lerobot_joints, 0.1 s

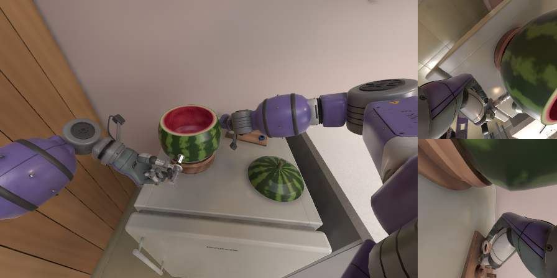R joints 112 69 -110 101 21 -52 38, 570 -437 23, 19 -64 -74, 96 29 0, 18, tips 15 23 124, 15 67 126, 7 43 74, -10 40 66. L joints 98 20 -77 77 120 -80 98, 431 -102 114, -67 -74 -4, -5 -1 100, 7, tips 15 -32 124, 15 -64 125, 6 -45 63, -10 -43 56. Torso joints 412. Base. Head -33 41. Camera 164 -46 451, 63 -41 -66, -55 -84 0
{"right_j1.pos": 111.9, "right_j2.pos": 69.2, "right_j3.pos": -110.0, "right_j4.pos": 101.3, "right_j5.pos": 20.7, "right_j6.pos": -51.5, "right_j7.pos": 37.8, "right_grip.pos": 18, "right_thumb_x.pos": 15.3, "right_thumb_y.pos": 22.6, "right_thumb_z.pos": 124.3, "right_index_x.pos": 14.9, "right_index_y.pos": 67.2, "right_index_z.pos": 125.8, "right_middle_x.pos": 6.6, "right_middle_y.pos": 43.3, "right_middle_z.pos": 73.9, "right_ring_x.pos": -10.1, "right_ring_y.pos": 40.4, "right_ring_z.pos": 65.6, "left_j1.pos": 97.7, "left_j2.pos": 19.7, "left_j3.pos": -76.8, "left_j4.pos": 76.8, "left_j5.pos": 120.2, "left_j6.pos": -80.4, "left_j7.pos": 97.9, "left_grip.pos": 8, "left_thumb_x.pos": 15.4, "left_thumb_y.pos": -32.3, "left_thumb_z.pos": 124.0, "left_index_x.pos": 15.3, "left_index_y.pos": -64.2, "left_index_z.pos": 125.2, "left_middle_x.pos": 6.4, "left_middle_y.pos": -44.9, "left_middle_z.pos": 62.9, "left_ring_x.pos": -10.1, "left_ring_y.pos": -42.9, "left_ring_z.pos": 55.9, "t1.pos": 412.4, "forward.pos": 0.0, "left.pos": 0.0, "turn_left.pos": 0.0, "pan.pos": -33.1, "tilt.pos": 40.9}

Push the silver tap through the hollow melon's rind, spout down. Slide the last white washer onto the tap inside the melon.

{"right_j1.pos": 111.8, "right_j2.pos": 69.1, "right_j3.pos": -110.0, "right_j4.pos": 101.1, "right_j5.pos": 20.6, "right_j6.pos": -51.4, "right_j7.pos": 37.9, "right_grip.pos": 1, "right_thumb_x.pos": 15.3, "right_thumb_y.pos": 26.6, "right_thumb_z.pos": 124.3, "right_index_x.pos": 15.9, "right_index_y.pos": 60.2, "right_index_z.pos": 125.8, "right_middle_x.pos": 6.5, "right_middle_y.pos": 43.3, "right_middle_z.pos": 74.0, "right_ring_x.pos": -10.0, "right_ring_y.pos": 40.4, "right_ring_z.pos": 65.7, "left_j1.pos": 97.7, "left_j2.pos": 19.3, "left_j3.pos": -76.7, "left_j4.pos": 76.3, "left_j5.pos": 120.2, "left_j6.pos": -80.4, "left_j7.pos": 97.8, "left_grip.pos": 0, "left_thumb_x.pos": 16.3, "left_thumb_y.pos": -44.3, "left_thumb_z.pos": 120.3, "left_index_x.pos": 17.1, "left_index_y.pos": -51.7, "left_index_z.pos": 121.8, "left_middle_x.pos": 6.4, "left_middle_y.pos": -45.0, "left_middle_z.pos": 62.8, "left_ring_x.pos": -10.1, "left_ring_y.pos": -43.0, "left_ring_z.pos": 55.9, "t1.pos": 412.5, "forward.pos": 0.0, "left.pos": -0.1, "turn_left.pos": 0.0, "pan.pos": -33.1, "tilt.pos": 40.9}
